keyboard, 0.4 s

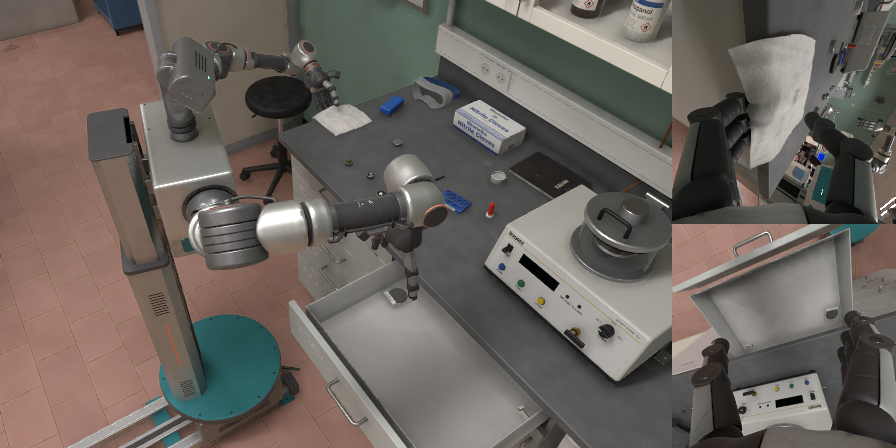R 135 898 787, 0 100 0, -32 0 95, 126, tips 0 -75 145, 23 74 147, 0 74 147, -23 74 147. L -2 1133 1745, 47 50 -73, 27 -86 -42, 48, tips 0 34 145, 23 -32 146, 0 -32 146, -23 -32 146. Base. Camera 2056, 0 70 71, 100 -1 0

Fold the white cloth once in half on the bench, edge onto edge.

L> a2 f1 w3 x14 thumb 0 -4 0 index 0 5 0 middle 0 5 0 ring 0 5 0
